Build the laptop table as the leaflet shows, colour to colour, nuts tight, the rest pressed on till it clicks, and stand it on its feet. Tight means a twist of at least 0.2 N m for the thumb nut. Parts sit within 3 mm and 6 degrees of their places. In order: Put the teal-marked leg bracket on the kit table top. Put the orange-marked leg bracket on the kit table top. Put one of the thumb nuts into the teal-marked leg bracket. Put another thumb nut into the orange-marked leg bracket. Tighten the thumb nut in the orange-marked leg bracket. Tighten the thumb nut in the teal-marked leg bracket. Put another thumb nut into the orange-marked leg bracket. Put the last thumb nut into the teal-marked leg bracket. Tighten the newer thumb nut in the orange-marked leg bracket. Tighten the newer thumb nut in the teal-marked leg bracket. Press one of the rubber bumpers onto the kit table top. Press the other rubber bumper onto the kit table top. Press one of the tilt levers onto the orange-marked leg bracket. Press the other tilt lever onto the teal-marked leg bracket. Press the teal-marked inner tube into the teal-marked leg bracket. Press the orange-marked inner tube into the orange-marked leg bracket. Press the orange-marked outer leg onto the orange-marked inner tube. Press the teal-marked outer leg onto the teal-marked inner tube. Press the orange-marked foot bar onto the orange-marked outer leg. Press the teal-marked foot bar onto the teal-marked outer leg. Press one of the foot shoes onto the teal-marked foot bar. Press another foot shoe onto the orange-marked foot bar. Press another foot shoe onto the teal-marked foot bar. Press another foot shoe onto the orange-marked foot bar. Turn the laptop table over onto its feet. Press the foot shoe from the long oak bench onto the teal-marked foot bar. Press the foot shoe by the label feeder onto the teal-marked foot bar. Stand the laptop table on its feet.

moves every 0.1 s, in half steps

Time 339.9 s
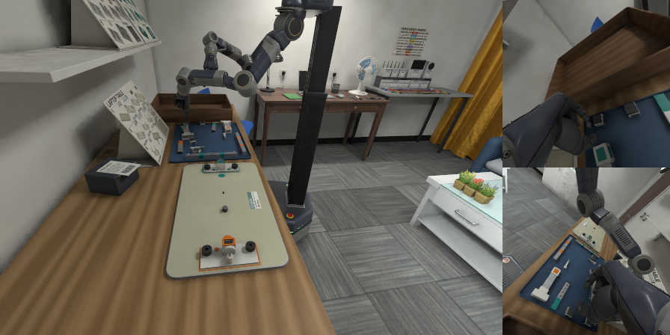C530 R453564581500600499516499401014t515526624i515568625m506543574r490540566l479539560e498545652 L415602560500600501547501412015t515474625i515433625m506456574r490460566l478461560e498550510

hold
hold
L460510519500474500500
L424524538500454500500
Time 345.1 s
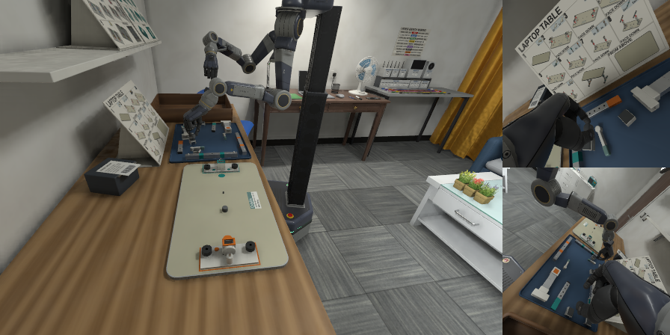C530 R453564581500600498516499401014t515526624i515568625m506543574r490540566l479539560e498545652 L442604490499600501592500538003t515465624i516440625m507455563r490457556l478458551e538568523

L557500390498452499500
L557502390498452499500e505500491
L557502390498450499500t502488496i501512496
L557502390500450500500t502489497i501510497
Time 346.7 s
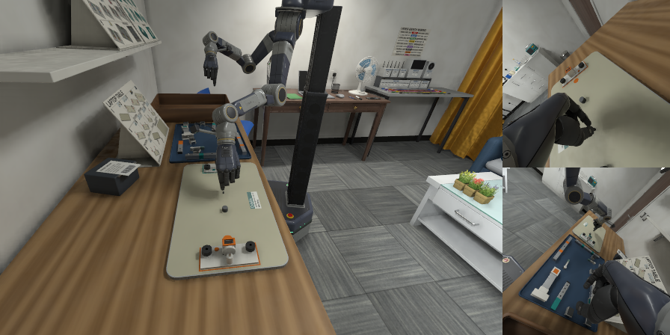C530 R453564581500600499516499401014t515526624i515568625m506543574r490540566l479539560e498545652 L482614408500600501485499599000t515459624i516444625m506457574r490460565l479461559e528557496

L503500504i501504500r500500501
Lt500498499
Lt501492497i501508497m501500499r500500499l500500499
Lt502486495i502513495m501500497r500500497l500500497
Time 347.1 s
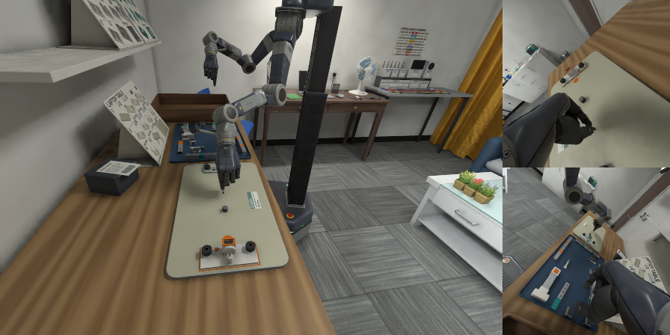C530 R453564581500600499516499401014t515526624i515568625m506543574r490540566l479539560e498545652 L482615408500600500485500599000t515457624i516447625m506457574r490460565l479461559e528557496

L497496510500498500500t501485494i502514494r500500498l501500498
L480486548500490500500t501493497i501507497m500500499
L460478592500482500500t501507499i500495499m500500501r500500501l500500501
L450474612500480500500t501517500i499486500m500500502r500500502l500500502
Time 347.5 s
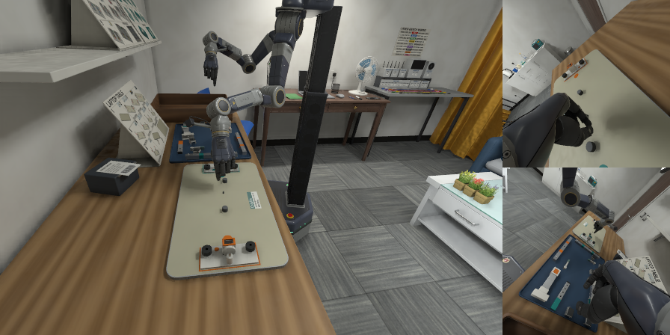C530 R453564581500600499516499401014t515526624i515568625m506543574r490540566l479539560e498545652 L476612421500600500476500597000t515460624i516445624m507457572r490460564l479461558e527560502

L451472613500480500500t500516501m500500502
L451472613500480500500i499490501e486508524
L451474613501480498500r500500501
L451476610501480498500
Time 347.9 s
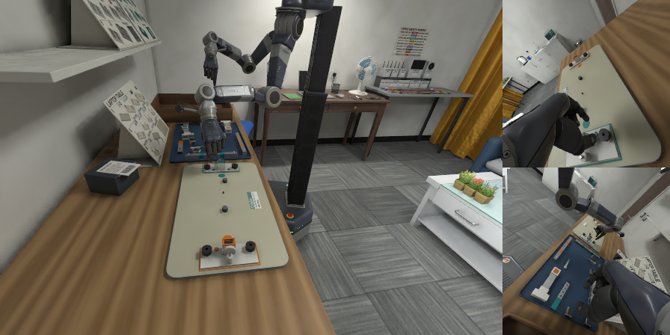C530 R453564581500600499516499401014t515526624i515568625m506543574r490540566l479539560e498545652 L465606446500600499461501592014t515474625i515432625m507457574r490460566l479461559e524562509

L450478612502480501500
L450484614502480501500
L449490616501480498500
L450500614501480498500
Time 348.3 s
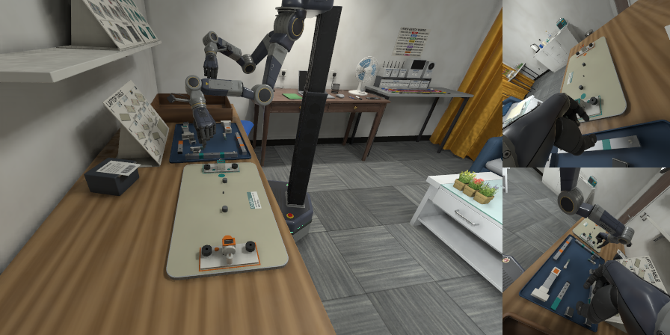C530 R453564581500600499516499401014t515526624i515568625m506543574r490540566l479539560e498545652 L453603471500600499448501585015t515474625i515432625m507457574r490460566l479461559e516561513

L453510606502480501500
L467530576502486501500
L485542540502492501500
L497528514
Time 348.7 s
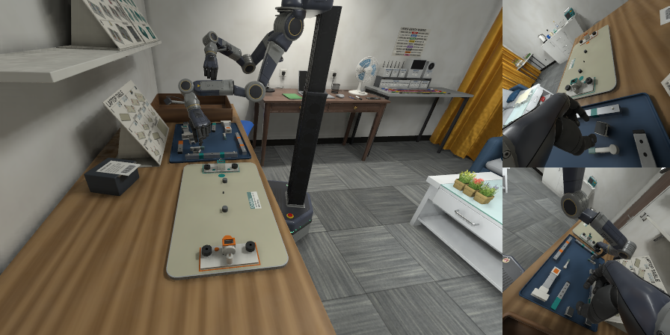C530 R453564581500600498516499401014t515526624i515568625m506543574r490540566l479539560e498545652 L447610484500600499440501580015t515474625i515432625m507457574r490460566l479461559e508559517

L501508503
hold
hold
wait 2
L497510498
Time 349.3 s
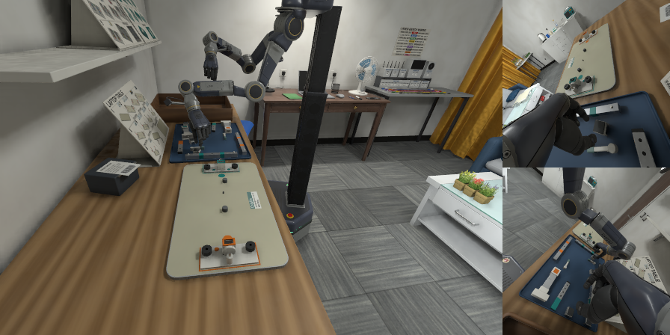C530 R453564581500600498516499401014t515526624i515568625m506543574r490540566l479539560e498545652 L447611484500600500440500580015t515474625i515432625m507457574r490460566l479461559e508559518

L491524495
L493528496
L497526498
L500524500
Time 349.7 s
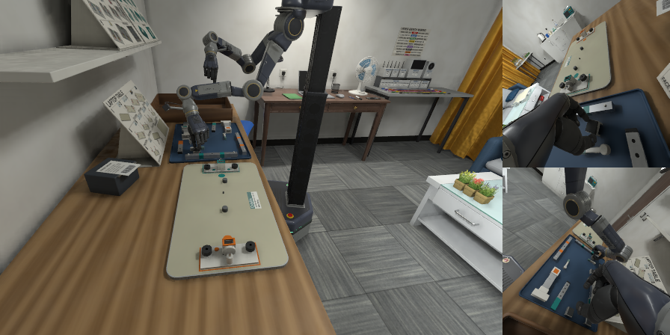C530 R453564581500600498516499401014t515526624i515568625m506543574r490540566l479539560e498545652 L445616483500600499440501580015t515474625i515432625m507457574r490460566l479461559e506557517

L503530502t500493499i500504500
L503530504i500503501
L501530503t500498500
Li500503501
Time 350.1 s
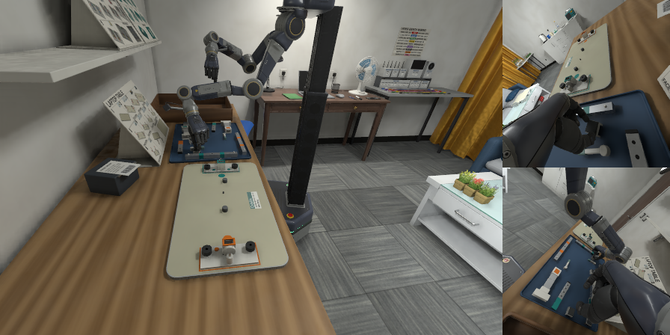C530 R454563582500600498516498401014t515526624i515568625m506543574r490540566l479539560e498545652 L445616483500600497440502580010t514470624i515434625m507457574r490460566l479461559e505557518

L501526503i501504501
L501500503e507504492
L503472499506502501500i501505500
L512452482503504499500i501508500
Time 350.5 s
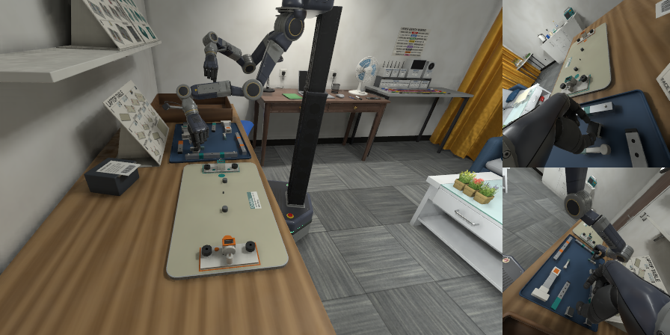C530 R453564581500600498516498401014t515526624i515568625m506543574r490540566l479539560e498545652 L445615483501600499440501580010t514471625i516437626m507457574r490460566l479461559e506557516

L525446463502508501500i500506500
L541460434501514503500i500507500
L550478409500518500500i501507499
L552488398500520500500t501494499i501506498
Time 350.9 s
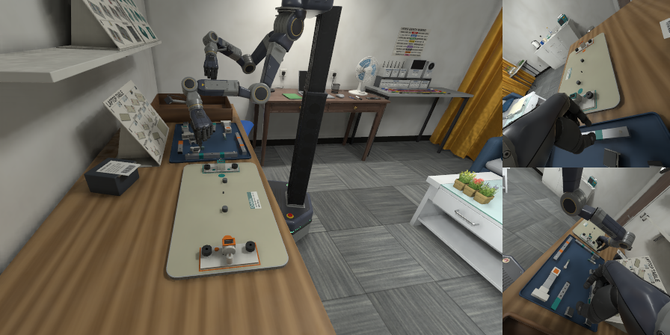C530 R454563581500600498516499401014t515526624i515568625m506543574r490540566l479539560e498545652 L452605469500600500448500586005t514471625i516446626m507457574r490460566l479461559e514560513

L552490398500518500500t502488497i502509496m500500498r500500498l500500498
L552494398498518499500t500494500i500501500m499500500r500499500l500500501
L552494398497518501500r500500501l500500501
L554498399497518501500t499498501m500500501r500500501l500500501e530498475
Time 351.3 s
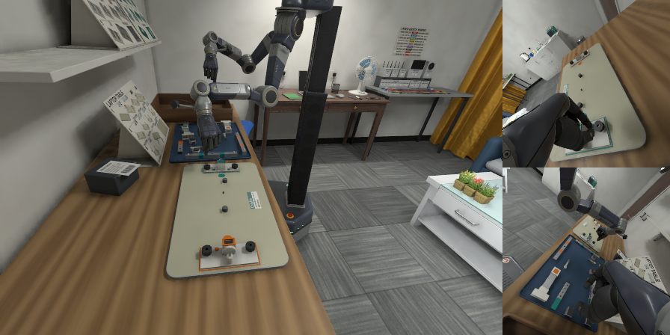C530 R453564581500600499516499401014t515526624i515568625m506543574r490540566l479539560e498545652 L462604448501600501460500592000t515464624i517450625m506457573r490460566l479461559e522561509

L555500400499518502500t500495500
L554506399500518500500t500494500
L552510398498520499500t500494500
L552514398497520501500t501494498i501506498r500500499l500500499
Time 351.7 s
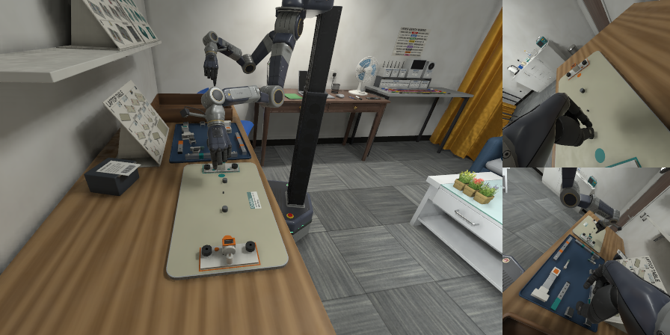C530 R453564581500600499516499401014t515526624i515568625m506543574r490540566l479539560e498545652 L475606422501600500475500597000t515460625i517448626m506457574r490460566l479461560e527560502

L549522408499518502500t501489496i502512496m500500497r500500497l500500497
L534534439499512502500t502485494i503516494l501500497
L516542472m500500497r500500497l501499497
L504528493t502488495i501512495m500500497r500500497l501499497
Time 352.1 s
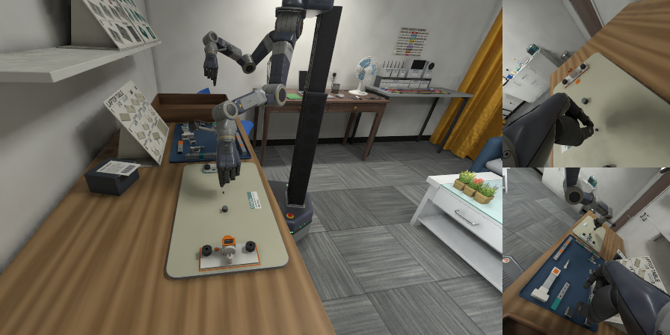C530 R453564581500600499516499401014t515526624i515568625m506543574r490540566l479539560e498545652 L483612408501600500484500599000t515459624i519450625m506457571r490460563l479461557e528557496

Lt501489496i498510496m500500497r500500497
Lt501486495i499513494m500500497r500500497l500500498
L503498504500502500500t502485495i502514494m500500497r500500497l500500498
Lm500500497l500500498
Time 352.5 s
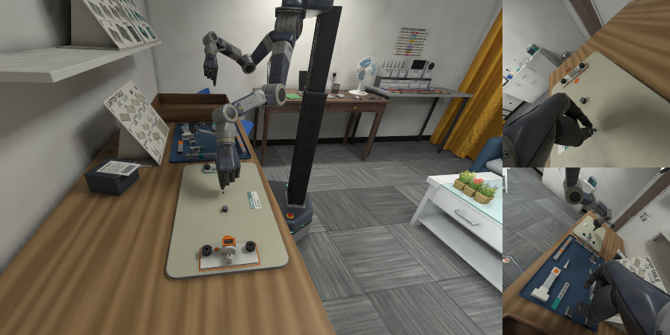C530 R453564581500600499516499401014t515526624i515568625m506543574r490540566l479539560e498545653 L483614407500600500485500599000t514459624i517450625m506457567r491460559l479460553e528557496

Lm500500497r500499498l500499498
L498498508500498500500
L477488549500490500500t502492496i501507497m500500501r500500501l500500501
L458478593500482500500t501505499i499493500m500500506r500502503l501502503e497520539
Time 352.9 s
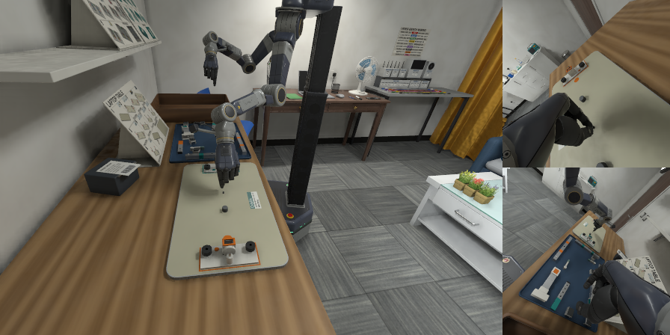C530 R453564581500600499516499401014t515526624i515568625m506543574r490540566l479539560e498545652 L481613412500600500482500598000t514459624i517450625m506457565r491459558l479459552e527558499

L450474612499480502500t501514500i498484500m500500506r499500505l500501505e496520541
L449472613500480500500t501514501i498484501m500500506r499500505l500501504
L450472612500480500500m500500505r500500503
L450474612500480500500i500495500m500500502r500500502l500500502
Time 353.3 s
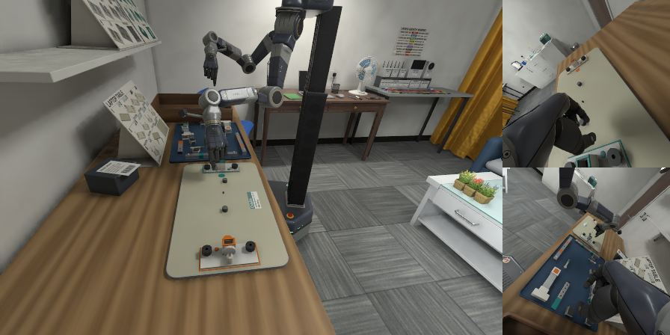C530 R453564581500600499516499401014t515526624i515568625m506543574r490540566l479539560e498545652 L470608433500600499469501595011t515472624i515435626m506457572r490460563l479461557e525562507

L449476613503480499500m500500502r500500502
L449478613503480499500l500500502
L448484615500480500500
L448490615500478500500
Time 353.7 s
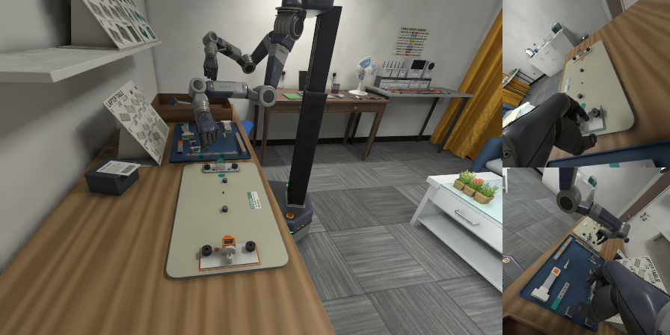C530 R453564581500600499516499401014t515526624i515568625m506543574r490540566l479539560e498545652 L457604461500600499453501588015t515474625i515432625m507457575r490460565l478461559e518562512

L448498615503478499500e448482512
L452510608503480499500
L467530576500486500500
L485542540502492501500
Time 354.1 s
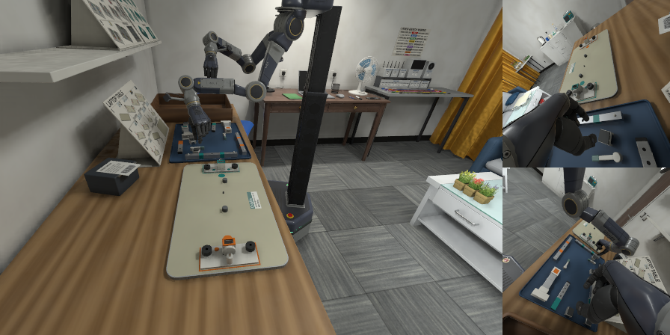C530 R453564581500600499516499401014t515526624i515568625m506543574r490540566l479539560e498545652 L447607482500600499441501581015t515474625i515432625m507457575r490460565l478461559e508558516

L496528516
hold
hold
hold
